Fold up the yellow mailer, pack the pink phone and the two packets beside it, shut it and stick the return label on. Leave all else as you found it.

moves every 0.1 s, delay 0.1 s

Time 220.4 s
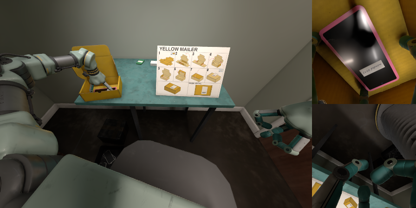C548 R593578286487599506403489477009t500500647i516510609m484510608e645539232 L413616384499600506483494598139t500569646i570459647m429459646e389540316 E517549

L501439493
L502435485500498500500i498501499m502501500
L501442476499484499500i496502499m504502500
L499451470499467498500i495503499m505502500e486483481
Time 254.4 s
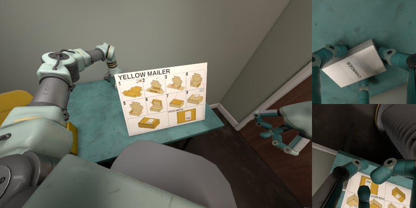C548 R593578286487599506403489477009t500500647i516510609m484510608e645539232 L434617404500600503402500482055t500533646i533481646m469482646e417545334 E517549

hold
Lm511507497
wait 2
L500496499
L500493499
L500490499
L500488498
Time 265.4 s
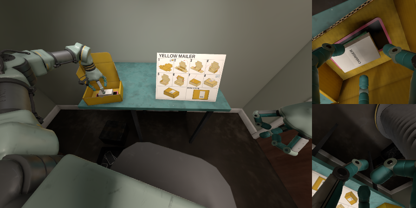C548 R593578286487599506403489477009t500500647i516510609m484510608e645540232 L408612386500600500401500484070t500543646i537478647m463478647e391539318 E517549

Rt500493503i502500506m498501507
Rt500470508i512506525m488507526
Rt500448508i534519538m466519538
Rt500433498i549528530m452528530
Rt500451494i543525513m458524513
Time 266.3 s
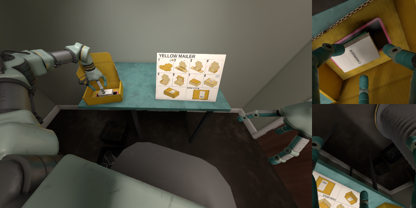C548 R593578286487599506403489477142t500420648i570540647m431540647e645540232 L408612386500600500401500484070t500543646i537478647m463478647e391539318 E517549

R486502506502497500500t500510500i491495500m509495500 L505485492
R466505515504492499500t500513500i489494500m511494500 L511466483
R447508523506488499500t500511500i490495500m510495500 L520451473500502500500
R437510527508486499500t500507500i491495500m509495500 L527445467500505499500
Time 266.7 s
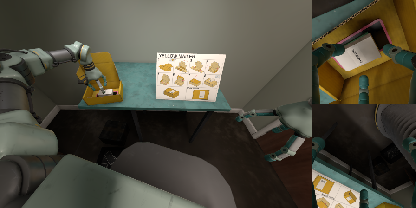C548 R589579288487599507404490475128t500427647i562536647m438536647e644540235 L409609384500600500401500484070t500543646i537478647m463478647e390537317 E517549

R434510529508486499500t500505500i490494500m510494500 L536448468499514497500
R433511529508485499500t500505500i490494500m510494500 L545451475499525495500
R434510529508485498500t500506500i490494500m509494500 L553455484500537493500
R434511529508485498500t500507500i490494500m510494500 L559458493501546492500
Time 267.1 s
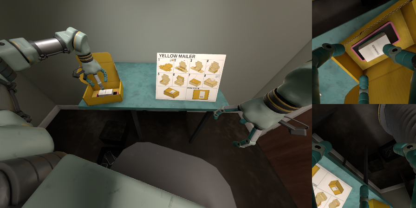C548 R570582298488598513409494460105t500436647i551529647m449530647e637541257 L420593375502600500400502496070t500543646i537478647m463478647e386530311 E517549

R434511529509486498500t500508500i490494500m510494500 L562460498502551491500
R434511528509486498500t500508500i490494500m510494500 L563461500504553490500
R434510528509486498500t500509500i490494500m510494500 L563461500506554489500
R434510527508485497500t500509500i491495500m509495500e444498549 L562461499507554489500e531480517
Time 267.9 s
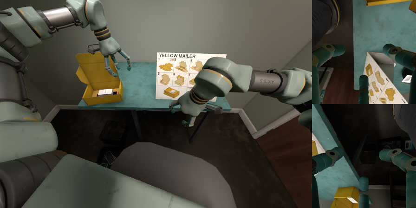C548 R528589317488596525426508433062t500457647i532518647m468518647e604540294 L458568374522597497454513588070t500543646i537478647m463478647e402518320 E517549

R449508521507489497500t500505500i499500500m501500500 L563463501515552488500
R469504512t500508499i492495498m508496498 L562463501516551488500
Rt500502500i505503501m495503501 L549470500513540490500
L531481499
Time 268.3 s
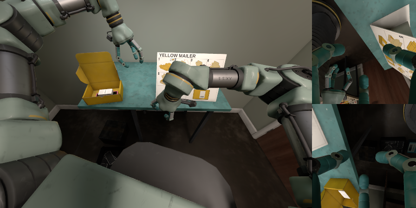C548 R510592325488594531436517425048t500465646i526515646m474515646e587540302 L478556374533594495510502599070t500543646i537478647m463478647e413513324 E517549

R501498499501500501500t500498501 L514491498504510497500
L503497498
hold
hold
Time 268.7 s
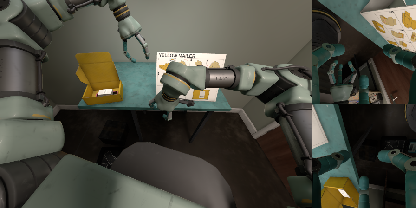C548 R509592325488594532437517425053t500465647i530517646m470517646e586540302 L486552375537593495531493595070t500543646i537478647m463478647e417512326 E517549

L501499498500500500500
hold
R502499498
R503499498
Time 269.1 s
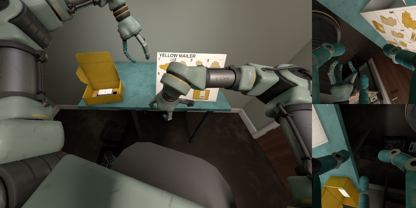C548 R509592325487594532437517425054t500465647i530517646m470518646e587540302 L486552375537593495531493595070t500543646i537478647m463478647e418512326 E517549

hold
R502499498
hold
hold
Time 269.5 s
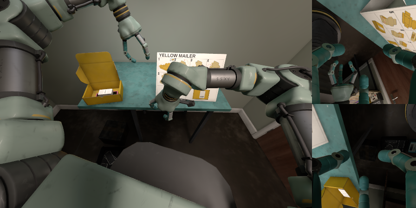C548 R510592325487594532437517425054t500465647i530517646m470518646e587540302 L486552375537593495531493595070t500543646i537478647m463478647e418512326 E517549

B502501503
B508504513
B517508528
B527513544
B535518557
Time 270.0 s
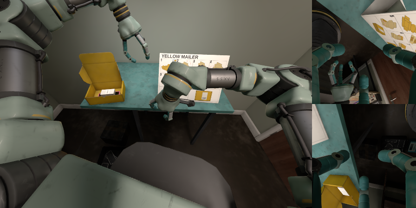C548 R510592326487594532436517425054t500465647i530517646m470518646e586540304 L486551375537593495531493595070t500543646i537478647m463478647e417512328 E517549

B541522568
B545524575
B547525578
B546525577
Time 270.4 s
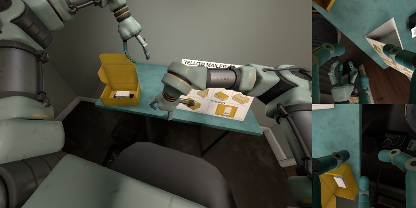C548 R510593325487594532436517425054t500465647i530517646m470518646e586540302 L486552375537593494531494595070t500543646i537478647m463478647e417512326 E517549

B543523573
B539520565
B532516553
B524512539
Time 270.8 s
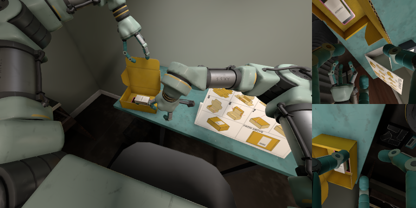C549 R510592324488594532437517425054t500465647i530517646m470518646e587540301 L485552374537593494530494595070t500543646i537478647m463478647e417512325 E517549

B514507523
hold
hold
hold
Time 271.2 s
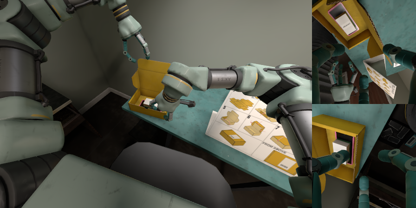C549 R510592324488594532437517425054t500465647i530517646m470518646e588540300 L486552374537593494531494595070t500543646i537478647m463478647e418511324 E517549

hold
hold
L499501502
hold
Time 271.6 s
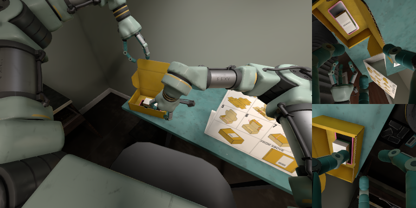C548 R510592325487594532436517425054t500465647i530517646m470518646e587540303 L486552375537593495531493595070t500543646i537478647m463478647e417512327 E517549

hold
hold
R484503511502495498500 L503499501500500500500t500493500i494504500m506504500
R466509524503489496500 L504501505499500500500t500488500i490506500m510506500
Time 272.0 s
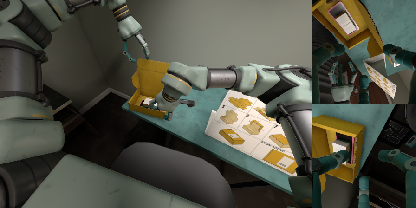C548 R510592325488594532437517425054t500465647i530517646m470518646e587540302 L486552375537593495531493595070t500543646i537478647m463478647e418512326 E517549

R450514536504485495500 L505502509498501501500t500488500i490506500m510506500
R444515540504483494500 L504502510497501501500t500488500i490506500m510506500
R442514540505483494500 L505501510t500495500i495503500m504502500
R445515538505483494500 L506501508498500500500t500493498i491505497m509505497
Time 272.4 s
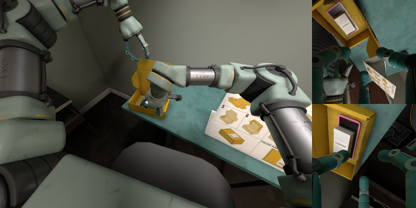C548 R498596334488594533448522418054t500465647i530517646m470518646e574541306 L487552377536593493531495595045t500530646i527484647m473485647e421512328 E517549

R460522527504488496500 L507501508498500500500t500497500i497502500m503502500
R478531515503493498500 L506501508t500497500i497502500m503502500
R492539505 L506501509498501501500t500495499i493504498m506504498
R500541502 L506502509t500485493i481511490m519511490
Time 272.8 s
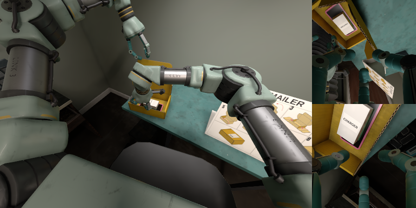C548 R483603345488593534462528412054t500465647i530517646m470518646e559544308 L489553380536593490531498595033t500524646i521488646m479488646e427512330 E517549

R502536503 L505507506499501501500t500498499i498501499m503501499
R503529506 L503513502t500495499i493504498m507504498
R502517505 L501518499t500509505i510494506m490494506
R502509503 L500520498
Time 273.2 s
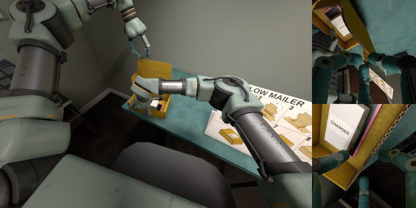C548 R483615346487593535462528412054t500465647i530517646m470518646e558553308 L490555383535593488532500595014t500517643i512493642m488493642e430513331 E517549

R501502500 L500521497
L501520497
L501514497
hold
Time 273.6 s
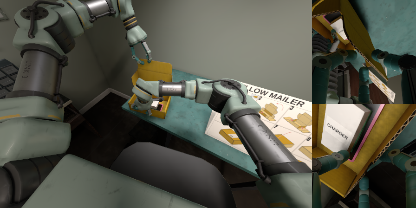C548 R484617347488593535462529412054t500465647i530517646m470518646e558554308 L490562383535593488532500595028t500523647i519489646m481489646e429517332 E517549

hold
Lm499500500
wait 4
R499498499
L502499498
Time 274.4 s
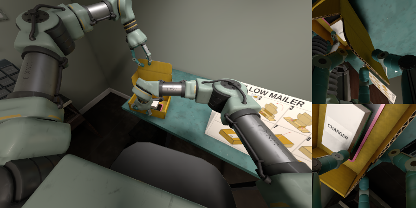C548 R484617347488593535462529412054t500465647i530517646m470518646e558554308 L490564383535593488532500595030t500523647i519489646m480489647e428518332 E517549

hold
hold
hold
Lt500495500i497502500m504502500
Lt500494500i496502500
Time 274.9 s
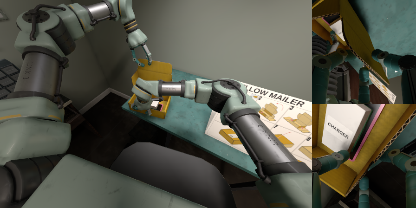C548 R483617347488593535462529412054t500465647i530517646m470518646e558554308 L490564383535593488532500595030t500523647i519489646m480489647e428518332 E517549

L500498499t500494500i496503500m504502500
Lt500494500i496503500m505502500
L501498499t500494500i496503500m504502500
Lt500494500i496502500m504503500
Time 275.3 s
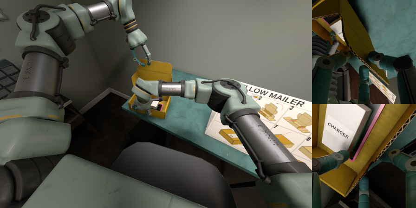C548 R483617347488593535462529412054t500465647i530517646m470518646e558554308 L490564383535593488532500595017t500515647i515492647m485491647e428518332 E517549

Lt500494500i495502500m504503500
L501499498501500499500t500494500i495502500m504503500
L499500494508501496500t500499499i495503500m505503500
L496501490516501492500i495504500m501500500
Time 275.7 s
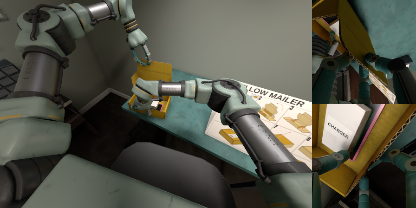C548 R483617347488593535462529412054t500465647i530517646m470518646e558554308 L490564383536593489532499595007t500510648i510493647m489493647e428518332 E517549

L495502485523501488500i495504499m500500499
L494502483526501485500t500496499i497503498m504503498
L495503483528502484500t500489495i491507493m511507494
L496505484528502485500t500484492i485510488m518510489
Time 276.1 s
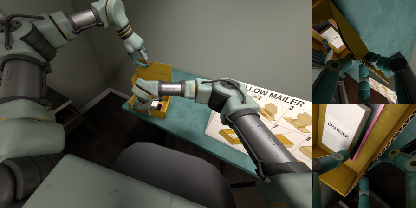C548 R483617347488593535462529412054t500465647i530517646m470518646e558554308 L489565380547588510532473591003t500511647i506495647m491495646e413522328 E517549

L497507485528502485500t500482490i483512486m518510487
L497510487528502485500i484512487m517510488
L498516491528503485500
L500521496527503486500i485512488
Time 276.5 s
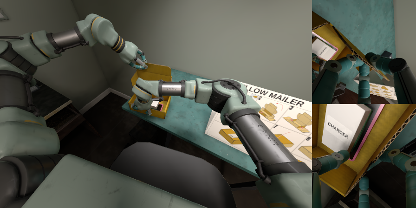C548 R483617348488593535462529412054t500465647i530517646m470518646e558554308 L488567377561572534526442577001t500511647i504495645m493497645e396532320 E517549

R501499499 L504526506523503489500
L508531516517503492500
L510536523511502495500i486509490e507520508
L511539525507501498500
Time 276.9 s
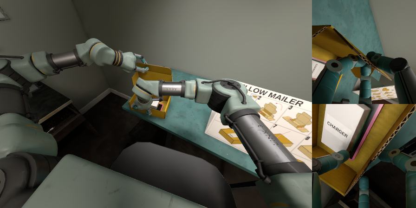C548 R484617348488593536462529412054t500465647i530517646m470518646e559555309 L489571380570553548520421558000t500513648i503497644m493500644e388541315 E517549

L510540524504500499500
L509540523
L508541524i487508491
L508544523
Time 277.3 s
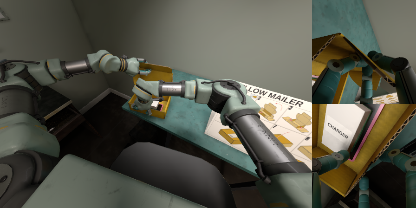C548 R483618348488593536462529412054t500465647i530517646m470518646e558555309 L492579388573547550518416552002t500516649i501502641m491503644e391546318 E517549

L506541517i490503494
L502533506
L496512485493499504500
L489490465491499505500
